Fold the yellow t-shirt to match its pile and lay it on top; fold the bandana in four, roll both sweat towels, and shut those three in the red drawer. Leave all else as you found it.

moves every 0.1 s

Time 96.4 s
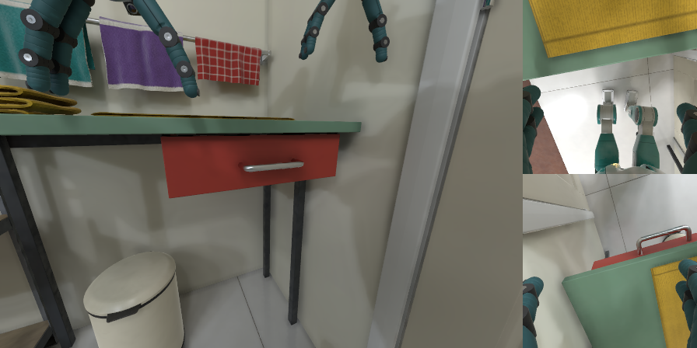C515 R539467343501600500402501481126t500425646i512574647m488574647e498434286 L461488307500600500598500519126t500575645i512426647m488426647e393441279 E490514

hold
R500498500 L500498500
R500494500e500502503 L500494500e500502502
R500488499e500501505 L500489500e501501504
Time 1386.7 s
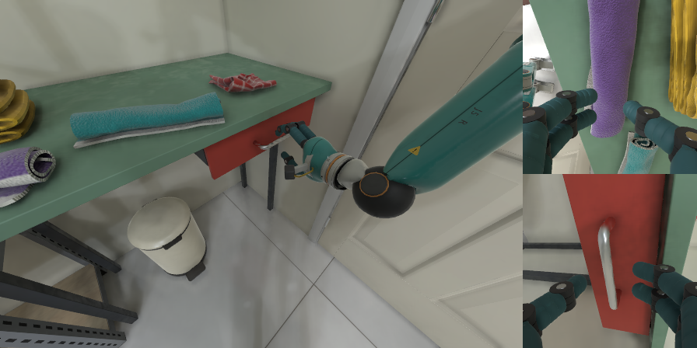C546 R517566341453526584487403523044t500469645i512530647m488529647e590492303 L403512277495600508452491587025t500522645i512480646m488480647e380431207 E482545

R492505514500499500500e491501502
R493506514500499500500e490501502
R493506514500499500500e491502502
R493506513500499500500
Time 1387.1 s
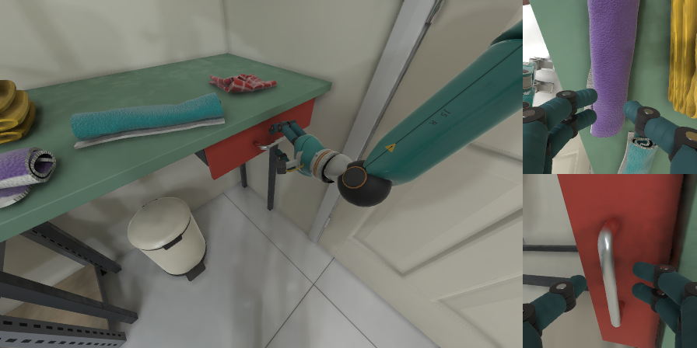C546 R514569347451526584487403522044t500469645i512530647m488529647e586493303 L403512277495600508452491587025t500522645i512480646m488480647e380431207 E482545

R495503508500499500500
hold
hold
hold
Rt500505500i500495500m500495500
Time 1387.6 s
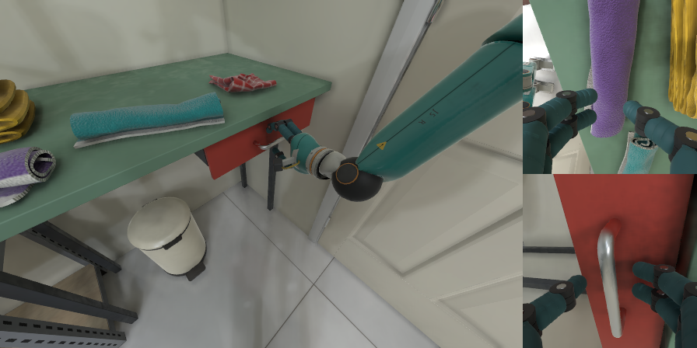C546 R512569349451526583487403522044t500469645i512530647m488529647e585493304 L403512277495600508452491587025t500522645i512480646m488480647e380431207 E482545

hold
Rt500505500i500495500m500495500
Rt500505500i500495500m500495500
Rt500505500i500495500m500495500
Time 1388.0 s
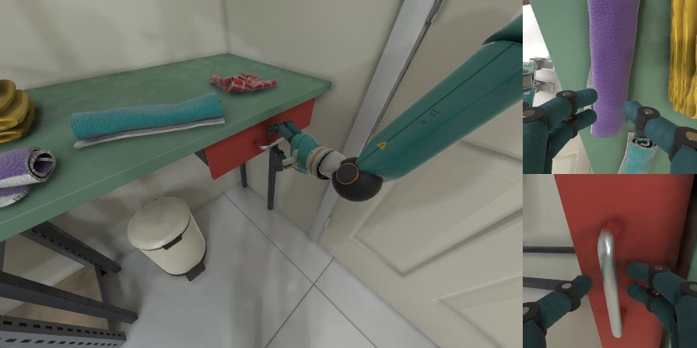C546 R512569349451526583487403522032t500475645i512524647m488524647e585493304 L403512277495600508452491587025t500522645i512480646m488480647e380431207 E482545

Rt500505500i500495500m500495500
Rt500505500i500495500m500495500
Rt500505500i500495500m500495500
Rt500505500i500495500m500495500
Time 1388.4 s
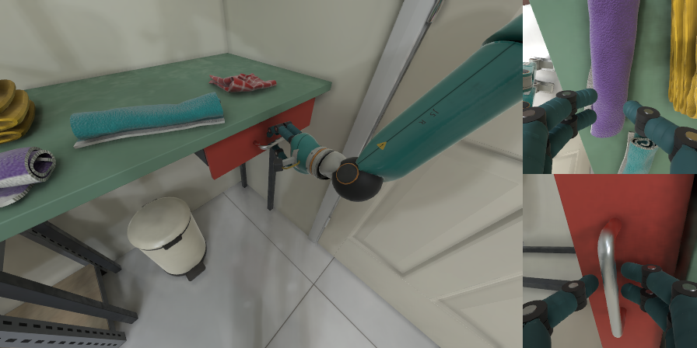C546 R512569349451526583487403522020t500481645i512518647m488518647e585493304 L403512277495600508452491587025t500522645i512480646m488480647e380431207 E482545

Rt500505500i500495500m500495500
Rt500505500i500495500m500495500
Rt500505500i500495500m500494500
Rt500505500i500495500m500494500
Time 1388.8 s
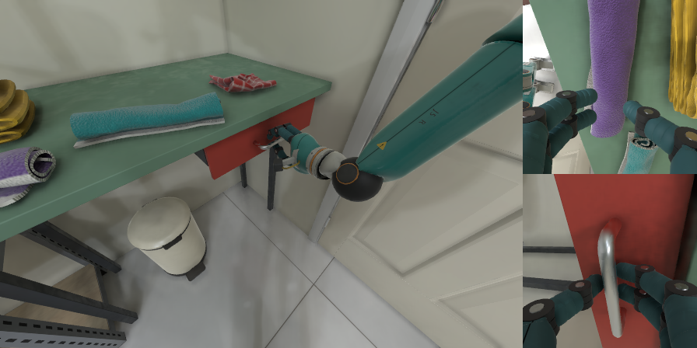C546 R512569349451526583487403522008t500487645i512512647m488512647e585493304 L403512277495600508452491587025t500522645i512480646m488480647e380431207 E482545

Rt500505500i500495500m500494500
Rt500505500i500495500m500494500
Rt500505500i500495500m500499499
Rt500504498i500497498m500495497
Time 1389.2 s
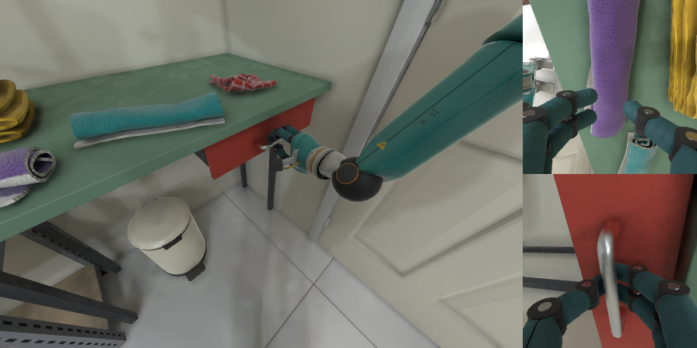C546 R512569349451526583487403522000t500493646i512507647m488507648e585493304 L403512277495600508452491587025t500522645i512480646m488480647e380431207 E482545

Rt500509495i500494496m500491495
Rt500512493i500492495m500487494
Rt500513493i500491496m500487494
Rt500514492i500491496m500486494
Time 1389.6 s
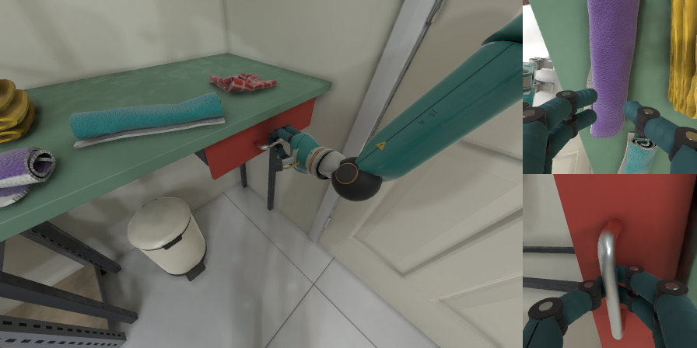C546 R512569349451526583487403522000t500496644i512503644m488505646e584493304 L403512277495600508452491587025t500522645i512480646m488480647e380431206 E482545

Rt500515491i500490495m500486493
hold
Rt500516491i500490495m500487494
hold
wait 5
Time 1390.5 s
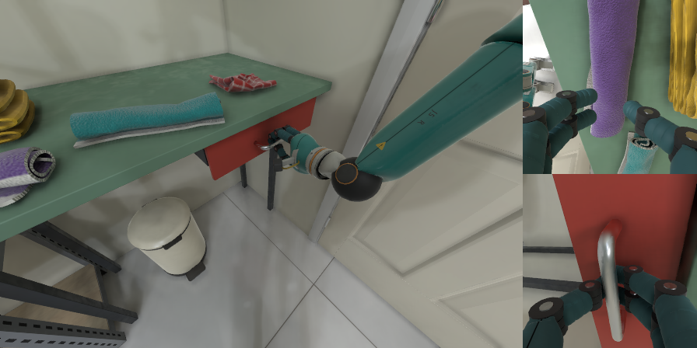C546 R512569349451526583487403522000t500496643i512502644m488503645e584493304 L403512277495600508452491587025t500522645i512480646m488480647e380431206 E482545

R506499493
R512499487
R515499484500501500500i500490495m500487493
R514498485e509499498
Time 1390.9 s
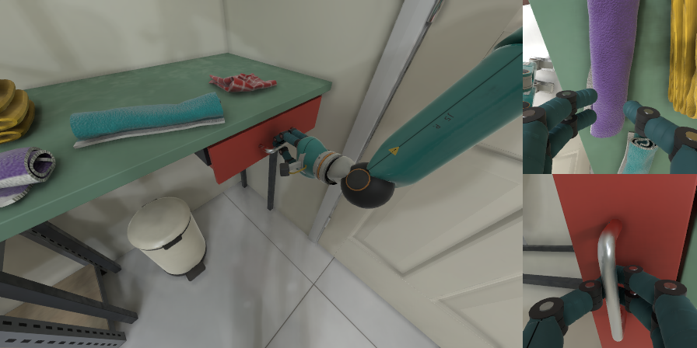C546 R516569345451526583487403522000t500497643i512502644m488503646e588494303 L403512277495600508452491587025t500522645i512480646m488480647e380431206 E482545

R514499485e509498498
R514499485500501500500m500487494e510499497
R514499484e510500496
R514499484500501501500
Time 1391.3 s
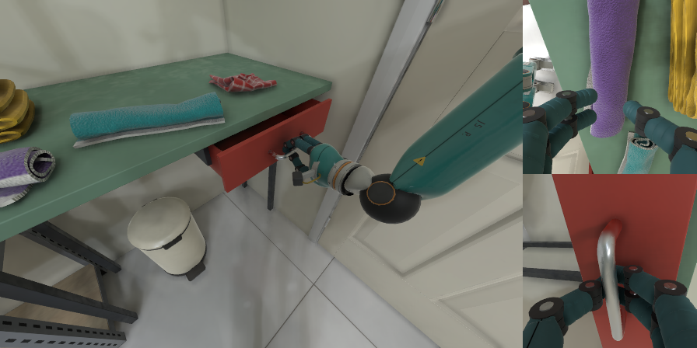C546 R522569339452526584486404523000t500497643i512502644m488503646e592493302 L403512277495600508452491587025t500522645i512480646m488480647e380431206 E482545

R514499485500501501500
R514499485500501500500
R514499484500502500500t500516491
R514499484m500488494e508501496
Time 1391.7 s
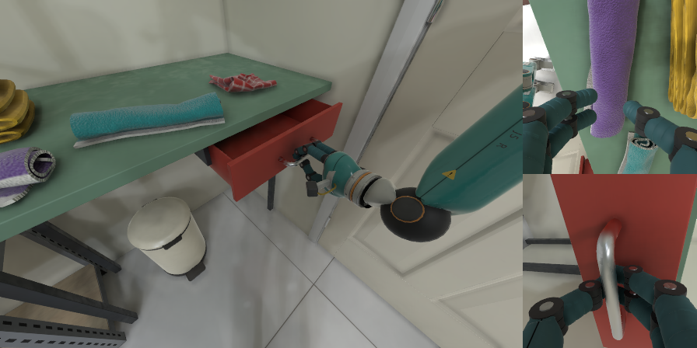C546 R528569333453526584487403523000t500497643i512502644m488503646e596494299 L403512277495600508452491587025t500522645i512480646m488480647e380431206 E482545

R514499484e507500497
R513499485500501500500
R513499485
R513499484500501500500
